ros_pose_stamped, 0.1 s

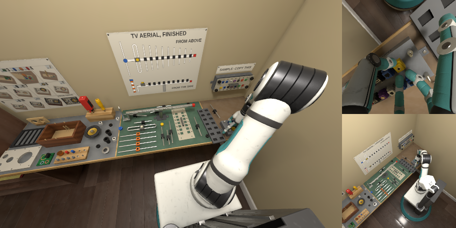R 362 -377 69, 0 0 -100, 100 -8 0, 27, tips 0 -21 145, 102 -33 138, 12 18 145, -12 18 145, -101 -33 138. Base. Camera 17 167 758, 63 -14 -77, -23 -97 0
pose: {position: {x: 0.3618, y: -0.3770, z: 0.0690}, orientation: {x: -0.734, y: -0.679, z: 0.002, w: 0.001}}
gripper: {position: 0.0271}
thumb: {thumb_x: 0.0000, thumb_y: -0.0213, thumb_z: 0.1452}
index: {index_x: 0.1018, index_y: -0.0332, index_z: 0.1380}
middle: {middle_x: 0.0117, middle_y: 0.0185, middle_z: 0.1454}
ring: {ring_x: -0.0117, ring_y: 0.0180, ring_z: 0.1453}
little: {little_x: -0.1012, little_y: -0.0329, little_z: 0.1384}
base: {forward: 0.0000, left: 0.0000, turn_left: 0.000}

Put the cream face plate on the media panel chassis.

pose: {position: {x: 0.3365, y: -0.3599, z: 0.0884}, orientation: {x: -0.793, y: -0.608, z: 0.025, w: 0.016}}
gripper: {position: 0.0000}
thumb: {thumb_x: 0.0000, thumb_y: -0.0123, thumb_z: 0.1405}
index: {index_x: 0.1092, index_y: -0.0355, index_z: 0.1322}
middle: {middle_x: 0.0077, middle_y: 0.0101, middle_z: 0.1416}
ring: {ring_x: -0.0073, ring_y: 0.0102, ring_z: 0.1416}
little: {little_x: -0.1094, little_y: -0.0357, little_z: 0.1321}
base: {forward: 0.0000, left: 0.0001, turn_left: 0.000}
